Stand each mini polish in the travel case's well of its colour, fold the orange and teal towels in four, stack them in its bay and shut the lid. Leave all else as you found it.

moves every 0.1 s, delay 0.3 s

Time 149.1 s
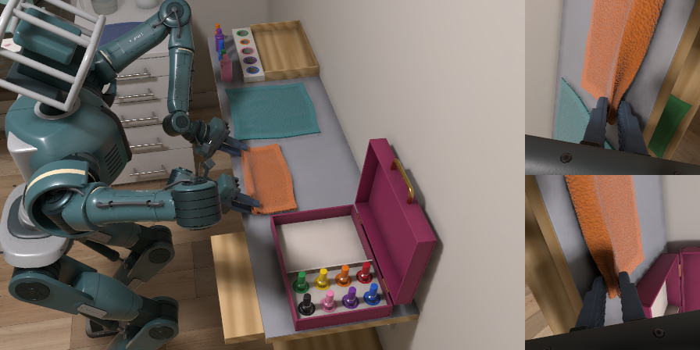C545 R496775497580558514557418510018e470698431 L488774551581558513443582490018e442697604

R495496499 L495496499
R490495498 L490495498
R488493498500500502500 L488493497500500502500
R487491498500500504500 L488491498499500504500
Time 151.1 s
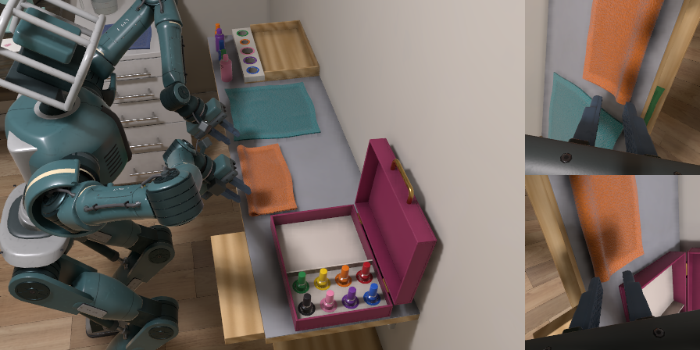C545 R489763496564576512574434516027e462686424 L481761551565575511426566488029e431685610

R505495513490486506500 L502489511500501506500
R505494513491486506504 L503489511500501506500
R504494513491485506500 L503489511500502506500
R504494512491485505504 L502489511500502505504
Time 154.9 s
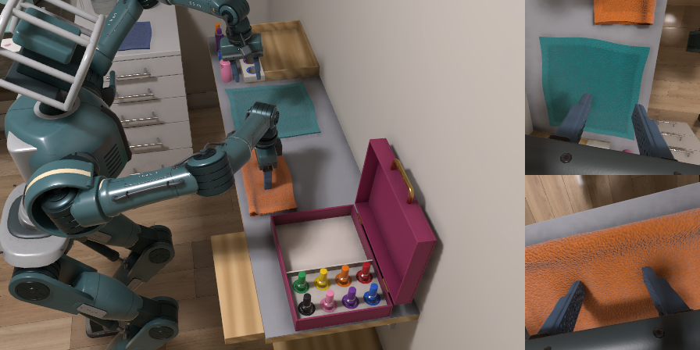C545 R503778526501600500483500599067e475705459 L491735584514599502401514501050e419685621

hold
hold
R500504500500500500492
hold
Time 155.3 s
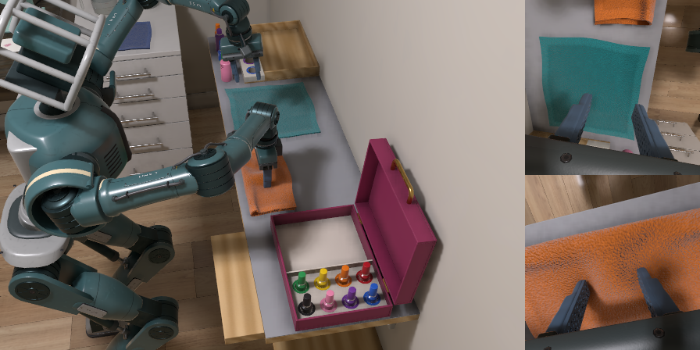C545 R503778526500600500483500599059e475705459 L491735584514599502401514501050e419685621

hold
R500503500500500500493
hold
hold
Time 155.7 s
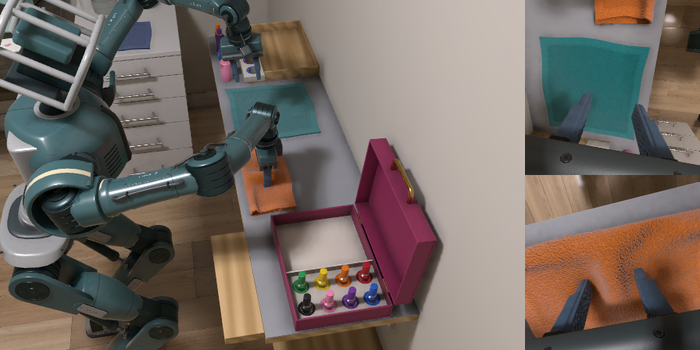C545 R503778526500600500483500599052e475705459 L491735584514599502401514501050e419685621

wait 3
R500500500
hold
R500501500500500500503
hold
hold
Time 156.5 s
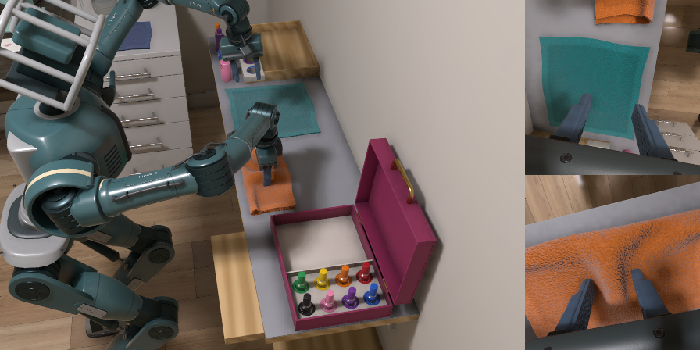C545 R503777526500600500483500599046e475705459 L491735584514599502401514501050e419685621

R500501500500500500497
R500502500500500500490
R500504499500500500490
R500505499
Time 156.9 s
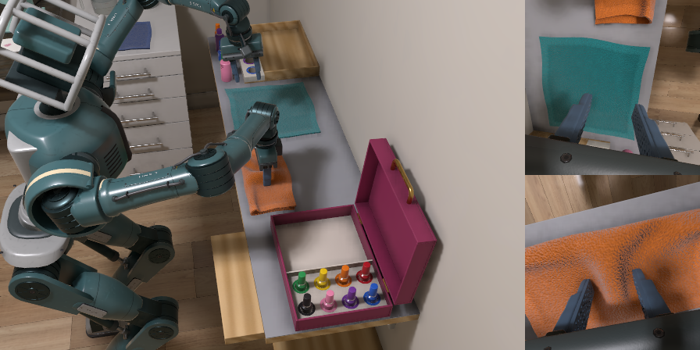C545 R503777527500600500483500599049e475705459 L491735584514599502401514501050e419685621

R500504499500501501503
hold
R500504499499500500500
hold
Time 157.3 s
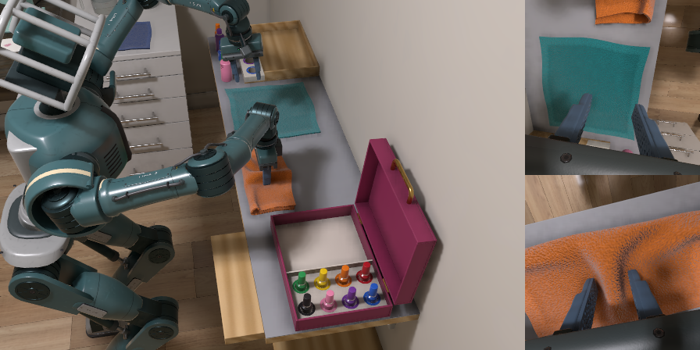C545 R503778526501600500483500599039e475705459 L491735584514599502401514501050e419685621

hold
hold
R500504499500500501492
hold
R500504499500500500490
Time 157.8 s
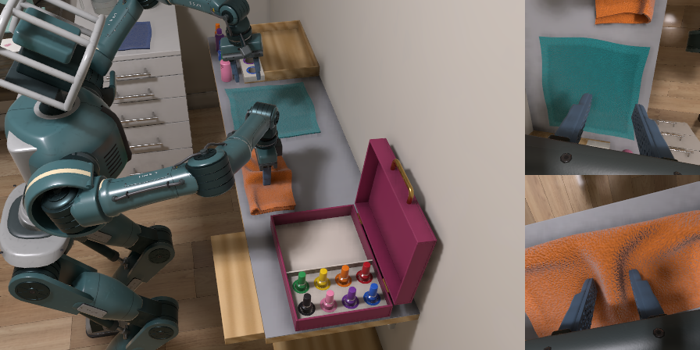C545 R503778526501600500483500599041e475705459 L491735584514599502401514501050e419685621

hold
hold
hold
R500504499499500501494
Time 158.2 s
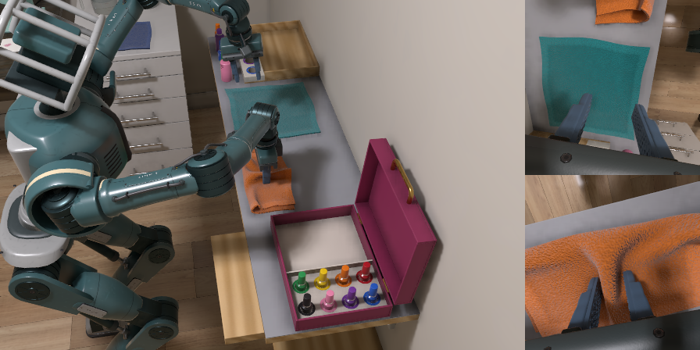C545 R503778526500600500483500599028e475705459 L491735584514599502401514501050e419685621

hold
R500504500500500500500
hold
R500504499500500500493
hold
